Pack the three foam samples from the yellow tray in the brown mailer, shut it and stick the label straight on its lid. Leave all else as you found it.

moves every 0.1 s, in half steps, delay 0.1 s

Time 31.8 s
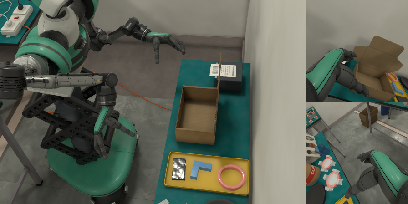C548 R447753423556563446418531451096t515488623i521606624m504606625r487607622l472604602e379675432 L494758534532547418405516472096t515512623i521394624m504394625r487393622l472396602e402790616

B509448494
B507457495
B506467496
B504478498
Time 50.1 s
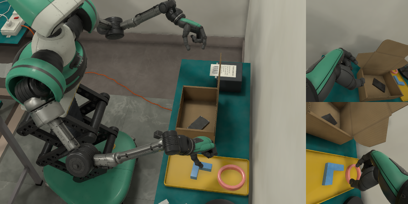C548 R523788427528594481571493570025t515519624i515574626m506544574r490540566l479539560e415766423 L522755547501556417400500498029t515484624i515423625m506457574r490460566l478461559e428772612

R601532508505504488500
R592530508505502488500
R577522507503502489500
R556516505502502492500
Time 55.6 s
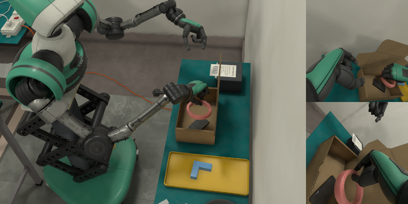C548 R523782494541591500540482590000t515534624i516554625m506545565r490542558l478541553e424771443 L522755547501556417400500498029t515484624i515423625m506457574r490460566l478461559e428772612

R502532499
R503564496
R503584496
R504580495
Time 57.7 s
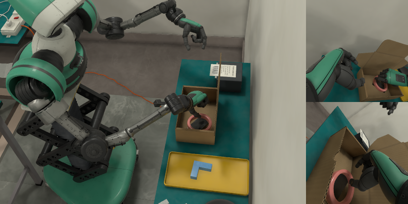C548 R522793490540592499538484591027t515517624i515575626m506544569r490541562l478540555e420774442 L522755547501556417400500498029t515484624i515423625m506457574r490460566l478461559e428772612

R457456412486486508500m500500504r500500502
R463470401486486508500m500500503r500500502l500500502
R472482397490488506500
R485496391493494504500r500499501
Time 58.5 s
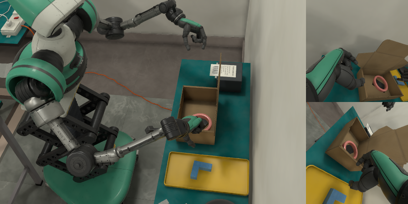C548 R513787450535593493528497596032t515514624i515580626m506544574r490540566l479540559e414766422 L522755547501556417400500498029t515484624i515423625m506457574r490460566l478461559e428772612

R523552423
R520544445
R514532464
R507516484
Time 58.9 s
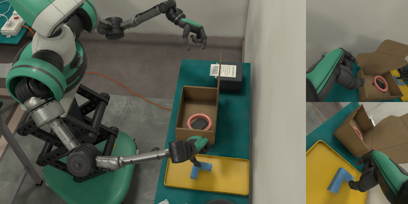C548 R517797436535594493528496596032t515514624i515580626m506544574r490540566l478539560e415764421 L522755547501556417400500498029t515484624i515423625m506457574r490460566l478461559e428772613

hold
R500498500
hold
hold
R504522503t500505500i500495500
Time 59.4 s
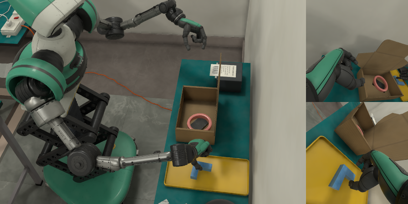C548 R518798434535593493528497596032t515514624i515580626m506544574r490540566l478539560e416764421 L522755547501556417400500498029t515484624i515423625m506457574r490460566l478461559e428772612

R507542508
R507550508t500505500i500494500
R504538503t500504500i500494500
R500522500t500504500i500494500
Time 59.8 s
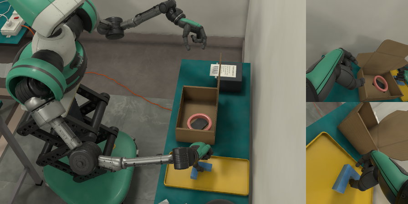C548 R519806435535594493528497596024t515519624i515574626m506544574r490540566l478539560e416765423 L522755547501556417400500498029t515484624i515423625m506457574r490460566l478461559e428772613

R500508500t500504500i500494500
Rt500504500i500494500
Rt500505500i500494500
Rt500505500i500493500
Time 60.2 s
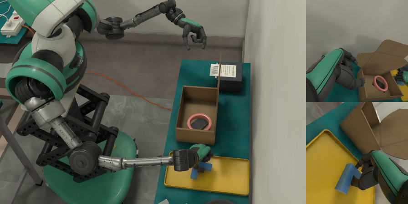C548 R519808435535593493528497596017t515523625i516566626m506544574r490540566l478539560e416766424 L522755547501556417400500498029t515484624i515423625m506457574r490460566l478461559e428772612

Rt500505500i500493500
Rt501506500i501493500
Rt501505499i501495498
Rt501509497i501491496m500500498r500500498l501501498
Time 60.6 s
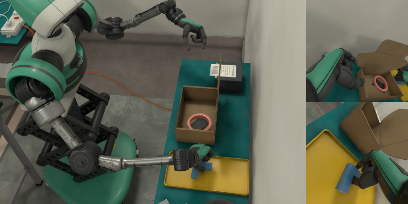C548 R519807435535593493528497596011t514526625i516561627m506544574r490540566l478539560e416766424 L522755547501556417400500498029t515484624i515423625m506457574r490460566l478461559e428772612

Rt501510497i501491496m500500497r500500497
Rt501506499i500495499m500500497r500500497l501500497
Rm500500497r500500497l500500498
Rm500500497r500500497l500500498
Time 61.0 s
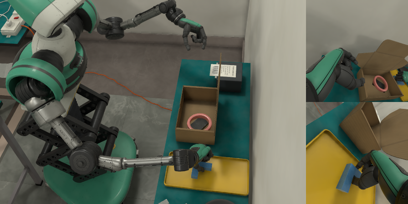C548 R519808435535593493528497596011t514527624i515561626m506544571r490540563l479539557e416766424 L522755547501556417400500498029t515484624i515423625m506457574r490460566l478461559e428772612

R498486501m500500497r500501498l500501498
R497464504t502504499i501496499
R494444517t501504499
R485436538
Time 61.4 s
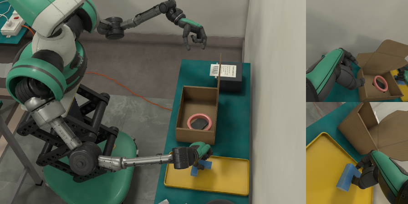C548 R519803436535593493528497596010t515527625i516561626m507544568r490541561l479540555e416765423 L522755547501556417400500498029t515484624i515423625m506457574r490460566l478461559e428772612

R479436560
R476436575500502500500
R480438587500506500500
R488446594500510500500
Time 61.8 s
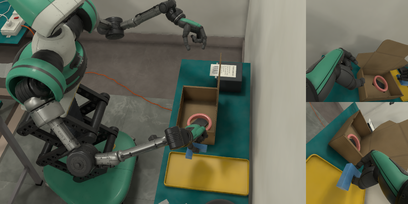C548 R515790448535593492529497596010t515527624i516560626m506544568r490541560l479540555e414766422 L522755547501556417400500498029t515484624i515423625m506457574r490460566l478461559e428772612

R503460599501518502500
R517472603501526502500e531512547
R527482606502530499500
R530490607502532499500
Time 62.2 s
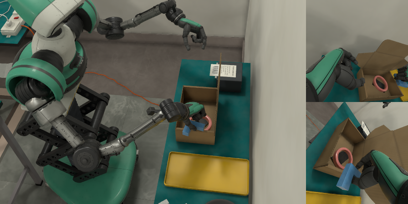C548 R516783468533594487542498590010t515527624i516560626m506544568r490541560l479540555e418768428 L522755547501556417400500498029t515484624i515423625m506457574r490460566l478461559e428772612

R530498607500534500500
R528500608500532500500
R525502605499528498500t500507499i501493498e538488556
R521504598501526497500r500501499e539474538
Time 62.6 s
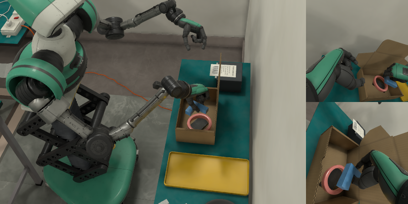C548 R522782490529594481562498579010t515527624i516560626m506544568r490541560l479540555e426769441 L522755547501556417400500498029t515484624i515423625m506457574r490460566l478461559e428772612

R516504578501522497500t500508499i501492498m500500499l500500499e534474529
R511504556500514500500t500508498m500500498r500501498e524484530
R507504533500508500500l500500499
R503502514t500505498i500495498
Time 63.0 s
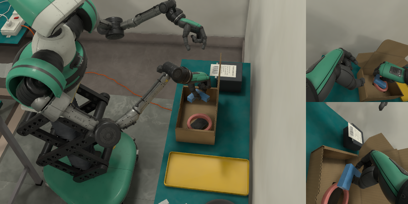C548 R525783505526594477571498570009t514528625i516560626m507544566r490542559l478540554e433764448 L522755547501556417400500498029t515484624i515423625m506457574r490460566l478461559e428772612

Rt500505499m500500501r500500501
Rt501505499l501500501
hold
hold
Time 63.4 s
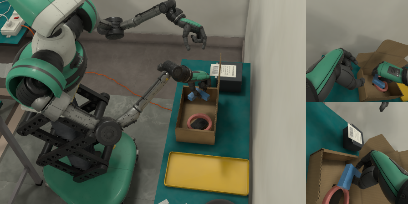C548 R525783505526594476572497569009t514528624i516559625m507544567r490542560l479540554e433764450 L522755547501556417400500498029t515484624i515423625m506457574r490460566l478461559e428772612

hold
R502524499
R503550496
R503574496
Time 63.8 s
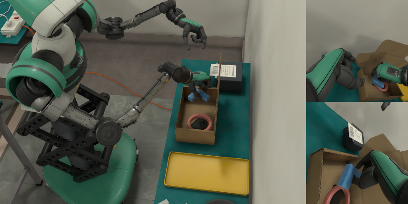C548 R526786505526594476572497569009t515528624i516559625m507544567r490542560l479541554e433764450 L522755547501556417400500498029t515484624i515423625m506457574r490460566l478461559e428772612

R503580498
R503574498
R502562499
R500548500
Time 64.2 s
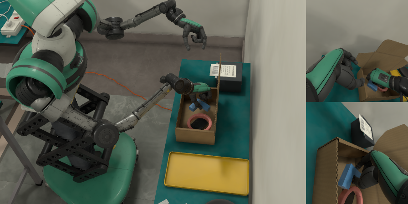C548 R527801505526594476572497569009t515528624i516559625m507544567r490542560l479541554e430768451 L522755547501556417400500498029t515484624i515423625m506457574r490460566l478461559e428772612

R500536500
R499518498
R500506500
hold
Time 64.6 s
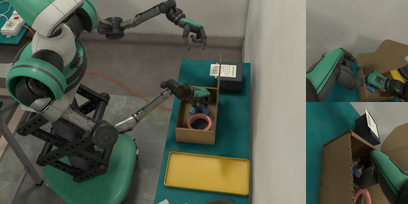C548 R526808505526593476572497569009t515528624i516559625m507544567r490542560l479541554e428770452 L522755547501556417400500498029t515484624i515423625m506457574r490460566l478461559e428772612

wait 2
Rt500503500i500498500 L502500499
R499498498t500499500i500500501
R499496498i500501500 L502498499
Rt500498500i500501499 L502498499
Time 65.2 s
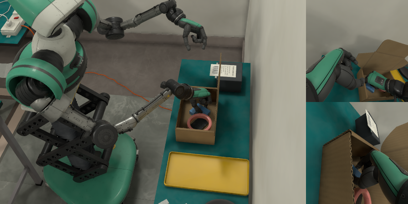C548 R527808505526593476572497569010t515528625i515560626m507544567r490542560l479541554e428770451 L522755547501556417400500498029t515484624i515423625m506457574r490460566l478461559e428772612

R500496500t500498500i500502499 L503498501
R500492500t500497500i499503500 L506500499
R498470501t500493500i499511500m500500502r500500502l500500502 L523498496
R498444497502502499500t501489500i500515500 L541498491
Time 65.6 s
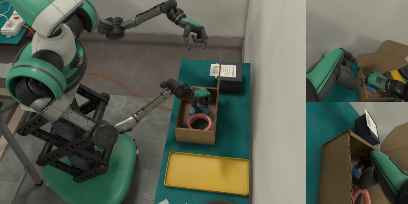C548 R526807504526593476572497569013t514525625i515562625m507544567r490542560l479541554e428770451 L523755546501556417400500498029t515484624i515423625m506457574r490460566l478461559e429772612

R494424481510508501500t501492500i500512500m500501503r499500503l500500503e506486474 L558496488
R486418459521516504500t500497500m500500502e500480447 L564496487
R477424430534524508500i500502500m500499505r500500502e481490430 L567496485
R471432411545530511500t500501500r500500502l500499501e463506429 L564496487
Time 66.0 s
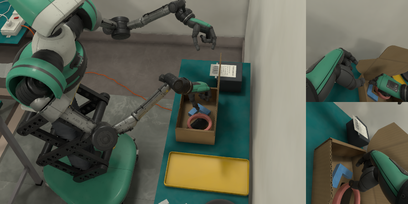C548 R525794501525595481576493565030t515516625i515576625m507545570r490542563l479540557e429768446 L533755545501555417400500499029t515484624i515423625m506457574r490460566l478461559e437769608

R469438400551534513500 L553498489
R474434400551536513500r500499501l500499501 L539498492
R479432402548534512500r500499501 L520498495
R485430403544532510500
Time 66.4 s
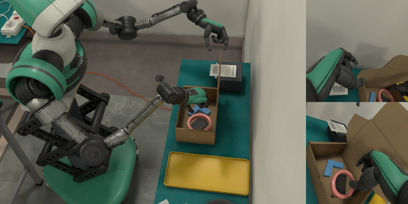C548 R519780484517598509589481542029t515516625i515577625m507543574r490541565l478539559e420769433 L544755542501555417400500499029t515484624i515423625m506456574r490460566l478461559e446766602

R492428404542528509500r500499501l501500501
R497426405540528510500
R505428406543530511500
R511434405545532511500
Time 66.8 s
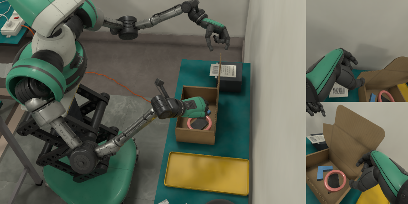C548 R517765465516592535596477516029t515516625i515577625m507543574r490540566l479539560e415769426 L545754542501556417400500498029t515484624i515423625m506456574r490460566l478461559e446766602

R517450408552536512500
R525468413557540512500
R531492428557540512500
R532506443552536510500
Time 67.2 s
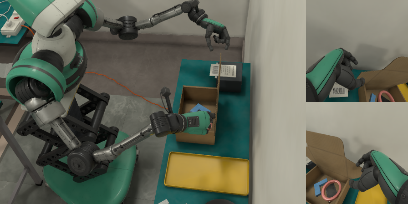C548 R520754448521576561598485484029t515516625i515577625m507543574r490540566l479539560e415768424 L545754542501556417400500498029t515484624i515423625m506456574r490460566l478461559e446766602

R526512460539528508500
R516508475526520506500
R508502489513510502500
L500498500
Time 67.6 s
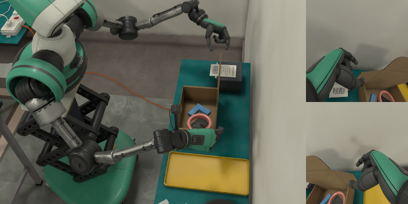C548 R526755439531557576593499463029t515516625i515577625m507543574r490540566l479539560e415770427 L545755542501556417400500498029t515484624i515423625m506456574r490460566l478461559e446766602

R500500500500502500500
hold
hold
hold
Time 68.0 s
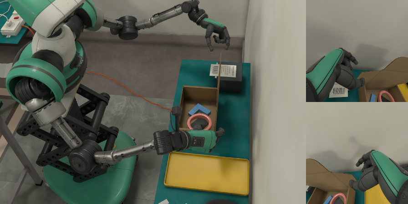C548 R526755439533556576592500460029t515516625i515577625m507543574r490540566l479539560e415770428 L545754542501556417400500498029t515484624i515423625m506456574r490460566l478461559e446765602

hold
hold
L499498503
hold
hold
L500500500
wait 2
R507512521t500505500i500495500 L499514478t500495500i500505500
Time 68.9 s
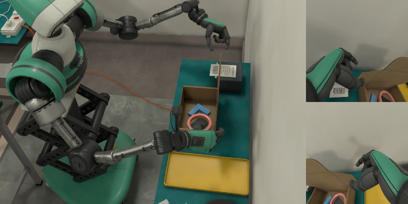C548 R526755439533556576592500461029t515516625i515577625m507543574r490540566l479539560e415770428 L545754542501556417400500498029t515484624i515423625m506456574r490460566l478461559e446765602

R515524540 L502528458
R518532549t500505500i500495500 L501534449t500495500i500506500
R516528541t500505500i500495500 L501530456t500496500i500506500
R513524536t500504500i500495500 L499526462t500496500i500506500
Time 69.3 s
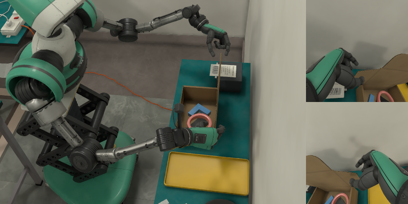C548 R529759445533556576592500461022t515521625i515573625m507543574r490540566l479539560e415771430 L545759536501556417400500498022t515479624i515428626m506457574r490460566l478461559e446767599

R511520528t500505500i500495500 L499520469t500496500i500506500
R507512517t500505500i500495500 L499512482t500496500i500506500
Rt500505500i500495500 Lt500496500i501506500
Rt500505500i500495500 L500500500t500496500i501506500
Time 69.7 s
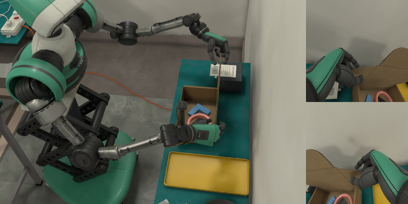C548 R531763451533556576592500461013t515527625i515567626m507543574r490540566l479539560e416773434 L545763529501556417400500498014t515474624i515435626m506456574r490460566l478461559e446769596

Rt500505500i501494500 Lt500496500i501506500
Rt500505500i501494500 Lt499496500i500506500
Rt500505500i501494500 Lt499496500i500506500
Rt499505500i500494500 Lt500495500i501506500
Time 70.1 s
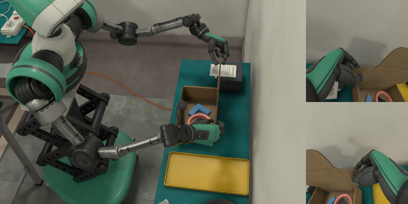C548 R531763451533556576592500461004t515533625i516560626m507543574r490540566l479539560e416773434 L545763529501556417400500498005t515470624i516442626m506456574r490460566l478461559e446769596

Rt499505500i500494500 Lt500495500i501506499
Rt500505500i501494500 Lt500495500
Rt500502499i500497499 Lt500495500i500502500
Rt501506498i501494498m500500499r500500499l500500499 Lt500499500i500501500
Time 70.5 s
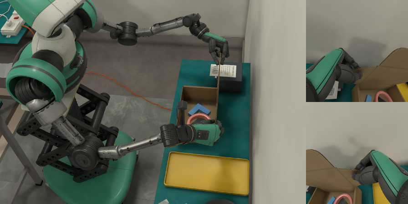C548 R531763451533556576592500461000t515538625i516553626m507543574r490540566l479539560e416773434 L545763529501556417400500498000t515464625i517448626m506456574r490460566l478461559e446769596

Rt501510496i501490496m500500497r500500497l500500497 Lt501495498i501507498m500500499r500500499
Rt501512496i502488496m500500497 Lt501492497i502511496m500500497r500500497l501499498
Rm500500497r500500497l501500497 Lt501489496i502512495
Rm500500497r500500497l501501497 Lm500500497r500500497l501499497
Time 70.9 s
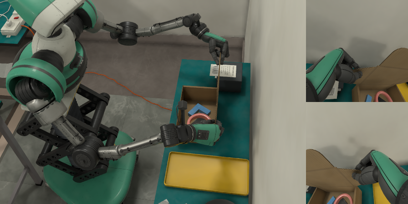C548 R531763451533556576592500461000t515539624i516552626m507543571r490540564l479539557e416773434 L545763529501556417400500498000t515463624i517450625m506456573r490460565l478461559e446769596

Ri502489495m500500497 Lt501488496i502511496m500500497r500500497
R498500501m500500497r500500497l500500498 L498498501500498500500m500500497r500500497l500500498
R493500504500510500500m500500497l500500498 L491500500500488500500m500500497r500500497l500500498
R486498508500522500500i502489496m500500497r500501497l500500498 L482500501500476500500
